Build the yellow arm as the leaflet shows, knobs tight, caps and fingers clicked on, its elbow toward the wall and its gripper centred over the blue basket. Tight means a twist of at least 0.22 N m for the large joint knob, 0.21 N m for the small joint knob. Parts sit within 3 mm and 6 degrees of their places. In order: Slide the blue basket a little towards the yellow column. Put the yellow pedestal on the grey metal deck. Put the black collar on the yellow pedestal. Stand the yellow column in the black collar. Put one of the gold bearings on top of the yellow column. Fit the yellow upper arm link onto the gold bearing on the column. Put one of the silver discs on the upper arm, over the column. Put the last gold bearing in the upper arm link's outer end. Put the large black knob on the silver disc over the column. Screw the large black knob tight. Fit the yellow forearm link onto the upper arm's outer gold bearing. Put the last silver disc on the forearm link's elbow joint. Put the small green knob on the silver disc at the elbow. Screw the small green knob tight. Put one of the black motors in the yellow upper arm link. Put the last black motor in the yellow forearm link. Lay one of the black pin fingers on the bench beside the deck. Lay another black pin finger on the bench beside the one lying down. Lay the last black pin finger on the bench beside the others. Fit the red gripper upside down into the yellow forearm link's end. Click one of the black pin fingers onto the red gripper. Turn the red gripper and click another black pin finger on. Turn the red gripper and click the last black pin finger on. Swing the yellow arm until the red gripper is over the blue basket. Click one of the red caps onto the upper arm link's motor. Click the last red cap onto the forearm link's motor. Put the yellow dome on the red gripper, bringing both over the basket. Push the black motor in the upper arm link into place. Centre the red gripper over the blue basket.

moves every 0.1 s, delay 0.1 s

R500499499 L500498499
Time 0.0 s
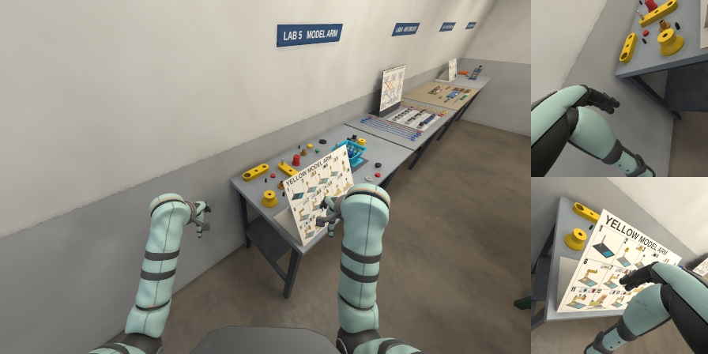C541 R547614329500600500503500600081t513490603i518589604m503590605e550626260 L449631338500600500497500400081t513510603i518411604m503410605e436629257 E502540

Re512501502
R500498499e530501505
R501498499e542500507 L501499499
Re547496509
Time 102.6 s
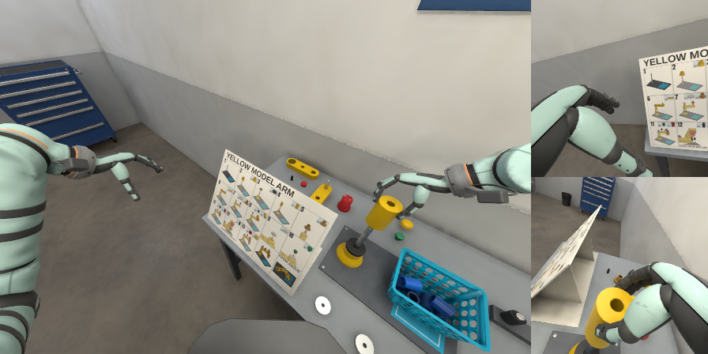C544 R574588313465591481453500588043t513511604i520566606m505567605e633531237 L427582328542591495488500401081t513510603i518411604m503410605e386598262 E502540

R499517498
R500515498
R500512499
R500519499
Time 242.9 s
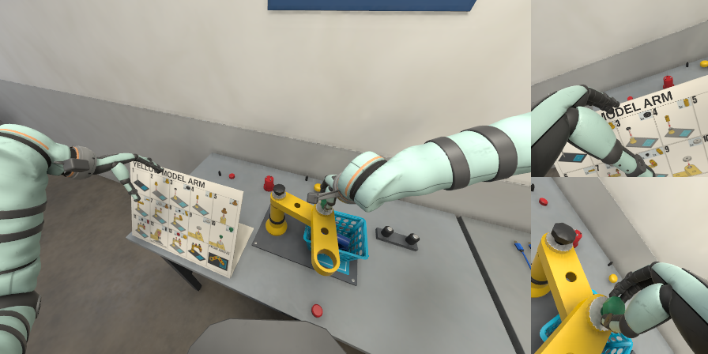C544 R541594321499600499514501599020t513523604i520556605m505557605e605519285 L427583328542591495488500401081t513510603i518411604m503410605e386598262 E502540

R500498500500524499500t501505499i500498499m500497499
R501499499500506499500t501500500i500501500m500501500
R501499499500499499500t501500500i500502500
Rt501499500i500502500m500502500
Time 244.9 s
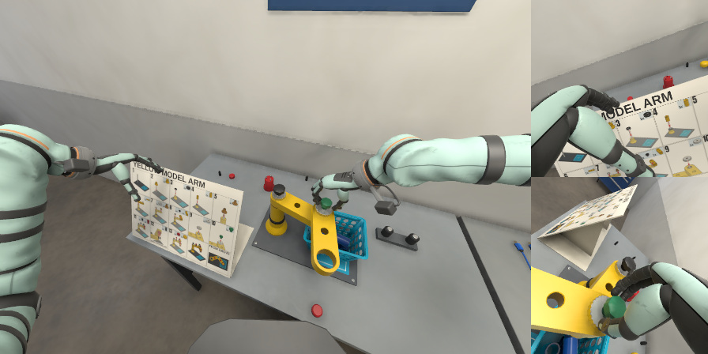C544 R542595321501600500413502550031t513518604i520561605m506561605e620527272 L427583328542591495488500401081t513510603i518411604m503410605e386598262 E502540

R501498500500459502500t500502500i500499500m500498500
R500498499500474502500t500505500i500496500m500496500
R499498498500493501500m500496500
R500498498500503500500t500504500i500496500m500501500
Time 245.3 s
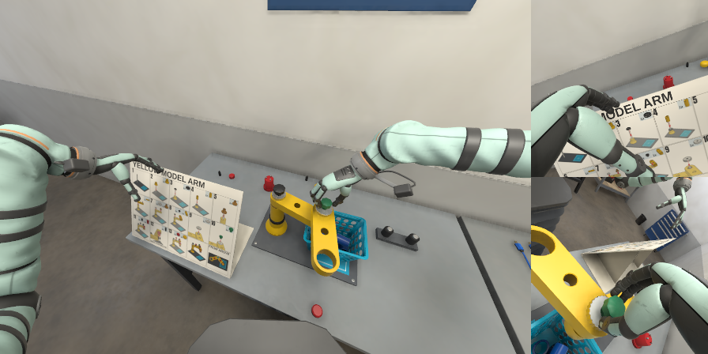C544 R542594320500600500400500505026t513521604i520559605m506559605e619534276 L427583328542591495488500401081t513510603i518411604m503410605e386598262 E502540

R500498498500507500500t500499500i500496500
R500499498500520499500t501510497i499496499m499494498
R500500499500535499500t502523492i498491497m499488496
R500499499500541500500t504532486i498487495m499484494e497477491
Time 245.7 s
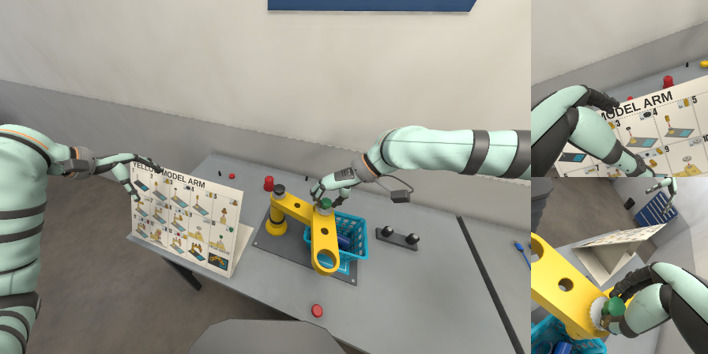C544 R542595320501600500404501528022t513523604i520556605m505559605e620532275 L427583328542591495488500401081t513510603i518411604m503410605e386598262 E502540

R499498499500541500500t504531486i498486496m500484494
R499498499500542500500i498486496m500483494
R499498500500544500500t503528487i498487496m500484494
R499498500501544500500t503525489i498488496m499485494
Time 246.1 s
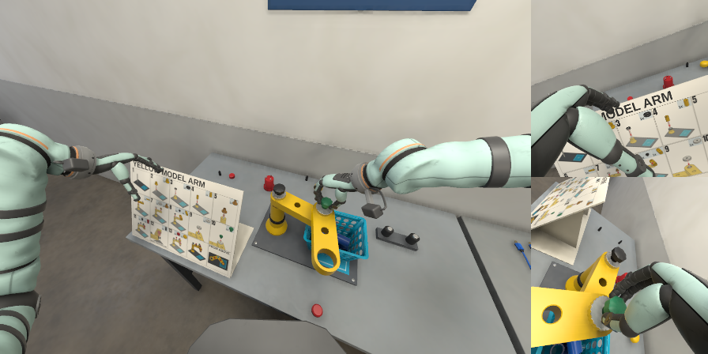C544 R541594320501600499433501574019t513525604i520555605m505558605e618523273 L427583328542591495488500401081t513510603i518411604m503410605e386598262 E502540

R500498500501544500500t502522491i498491497m499487495
R500498500500544500500t502519494i498492498m499489497
R500499500500544499500t501516495i499493498m500490497
R500499500500544499500t501515495i499494498e454477525
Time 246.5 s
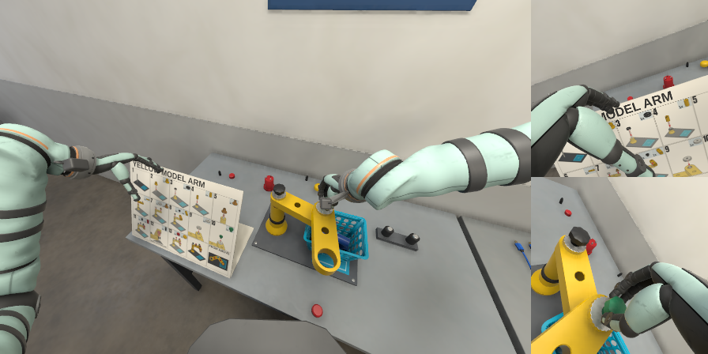C544 R541594321499600499502501600020t513525604i520556605m505558605e610520281 L427583328542591495488500401081t513510603i518411604m503410605e386598262 E502540

R501498500500543499500t501512496i499495498m500492497
R501498499500527498500t500505499i499498500m500497499
R501498499500508498500t500501500i500500501m499500500
R502499498500498499500t500499500i500501500m500501500
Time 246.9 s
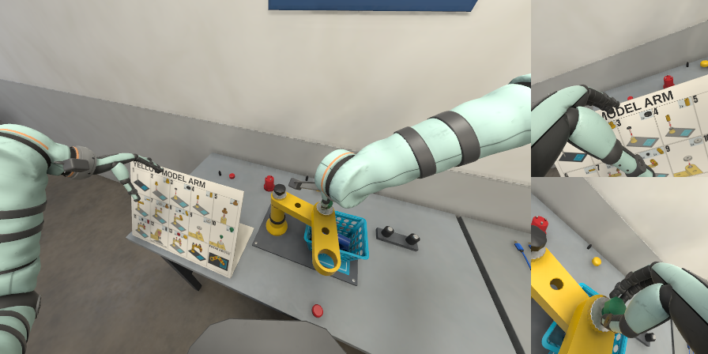C544 R541594321499600500549501587022t513523604i520556605m505559605e593511289 L427583328542591495488500401081t513510603i518411604m503410605e387598262 E502540

R502499498500494500500t501499500i500502500m500502500
R501499498500482500500t500498500i500503500m500502500
R501499498500466500500t500497500i500504500m500504500
R502499498500458500500i500503500m500502500
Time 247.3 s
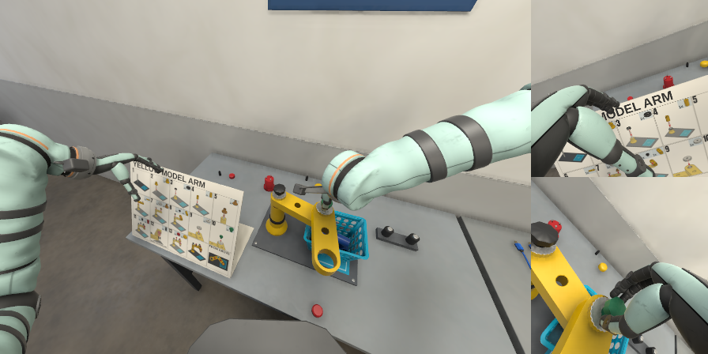C544 R541594321500600499529501596026t513521604i520559605m504561606e597513288 L427583328542591495488500401081t513510603i518411604m503410605e387598262 E502540

R503499498500457501500t500496500i500501500m501500500
R502499498500456501500
R502499498500456500500
R501499498500456501500m500499500e518505480
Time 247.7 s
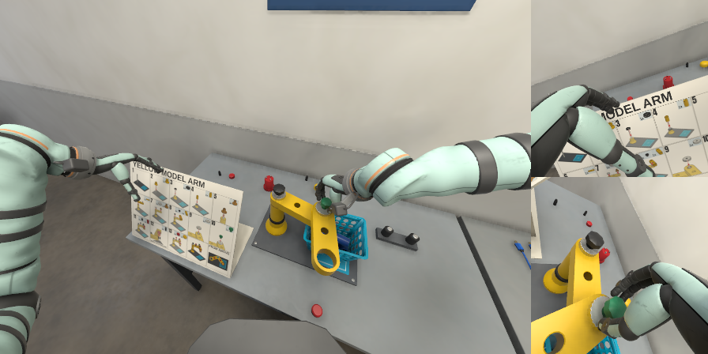C544 R541595321501600499464501593031t513517604i520561605m505562606e613523278 L427583328542591495488500401081t513510603i518411604m503410605e386598262 E502540

R501498498500455501500
R501498500501457501500
R501498501500458501500
R502498500500458501500
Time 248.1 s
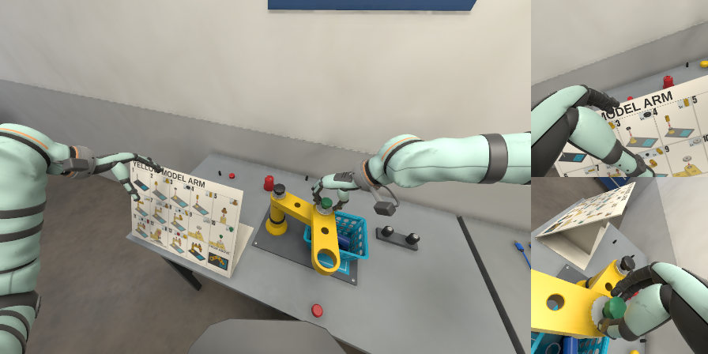C544 R542594320502600500415502552032t513517604i520561605m505562606e619524272 L427582328542591495488500401081t513510603i518411604m503410605e386598262 E502540

R501498499500457502500t500501500i500499500m500498500
R500498499500470502500t500505500i500495500m500494500
R499498499500490501500
R500499498500501500500t499504500i500495500m500498500
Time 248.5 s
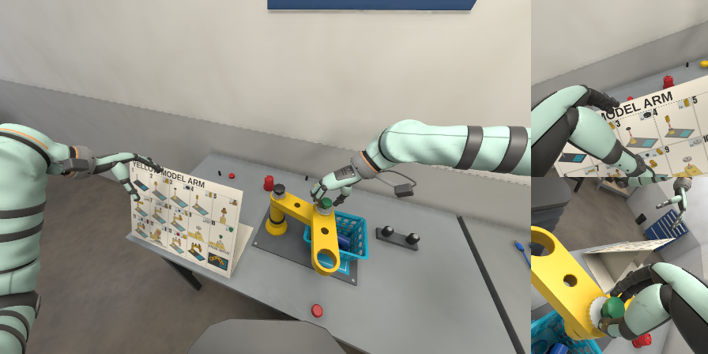C544 R542594320500600500400500504026t513520604i520558605m505559606e619532276 L427583328542591495488500401081t513510603i518411604m503410605e386598262 E502540

Rt500501500i500499500m500498499
Rt501514496i499494498m500492496
Rt503525491i498488496m500486494
Rt503527490i498487496m499485494
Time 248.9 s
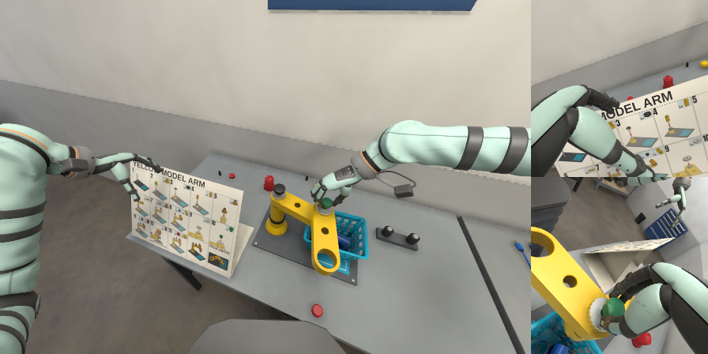C544 R542594320500600500400500506022t513522604i520556605m505558605e619532276 L427582328542591495488500401081t513510603i518411604m503410605e386598262 E502540

R500498499500501500500t502518494i499492497m499489496
R500498499500504500500t501516495i499493498
R500499499500516499500t501514496i499495499m500491497
R500499499500532499500t501513496
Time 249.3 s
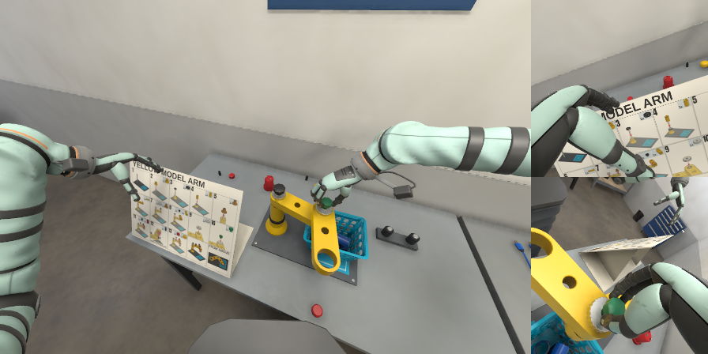C544 R542594320500600500401500512020t513523604i520554605m505557605e619532276 L427582328542591495488500401081t513510603i518411604m503410605e386598262 E502540

R500499499500541500500m500492497
R500499498500542500500t501514496m500491497e495477494
R500499498500542500500t501515496i499493498m500490497
R500499499500543500500t501516495m500489496
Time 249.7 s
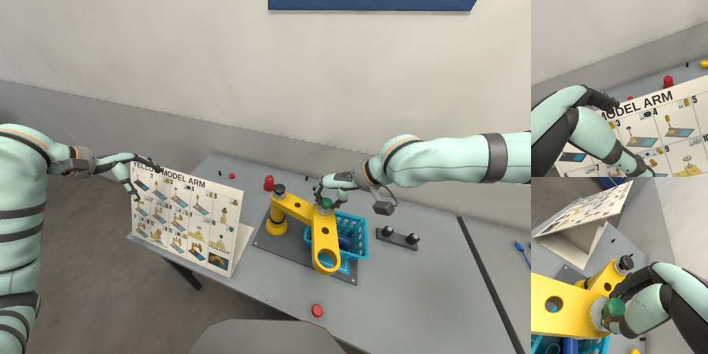C544 R542594320501600499425501566020t513523604i520555605m505558605e619524272 L427583328542591495488500401081t513510603i518411604m503410605e386598262 E502540

R500499500501544500500
R500499500501544500500t502515495
R500499500501544500500e470486525
R501499500500544500500
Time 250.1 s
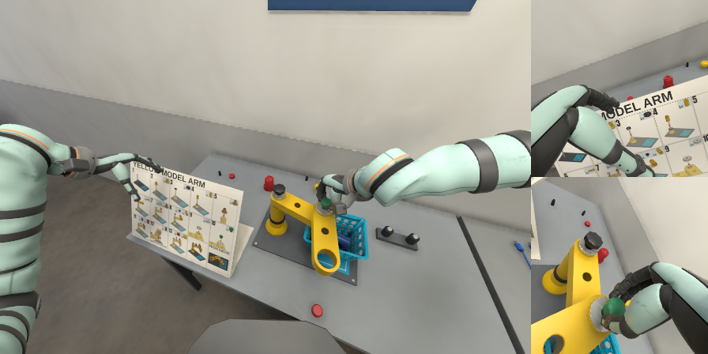C544 R541594321499600499482501598020t513523604i520555605m505557605e613520278 L427583328542591495488500401081t513510603i518411604m503410605e386598262 E502540

R501499500500544499500
R501499500500544498500m500490497
R501498499500531499500t500508498i500497499m500495499
R501498498500511499500t500501500i500501500m500501500
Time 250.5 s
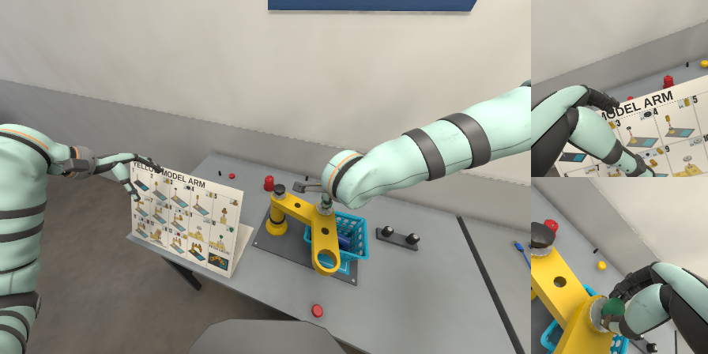C544 R541594321499600500544501590020t513523604i520555605m505557605e595512287 L427583328542591495488500401081t513510603i518411604m503410605e387598262 E502540

R501499498500499499500t500499500
R502499498500496500500t501499500i500502500m500501500
R501499498500485500500t500498500i500502500m500502500
R501499498500469500500t500497500i500503500m500503500
